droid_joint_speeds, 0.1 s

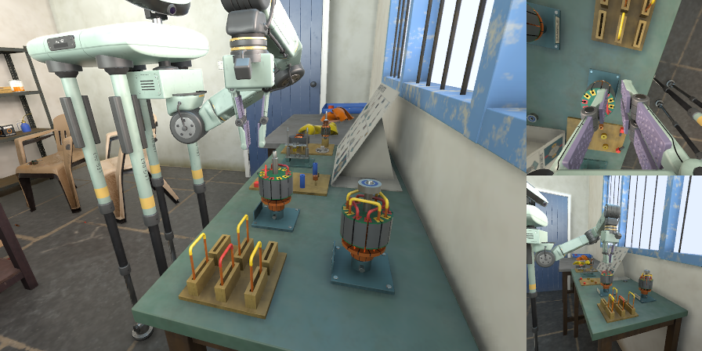R joints -19 115 69 96 61 107 -14, 593 -263 221, -1 1 -100, -95 -32 1, 18. Torso joints 585. Base. Camera 822 -716 341, -40 84 -37, 91 41 -5

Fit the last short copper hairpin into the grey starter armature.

[0.72, 0.00, 0.34, -0.65, 0.14, -0.01, 0.20, 0.85, 0.000, 0.000, 0.000, 0.00]
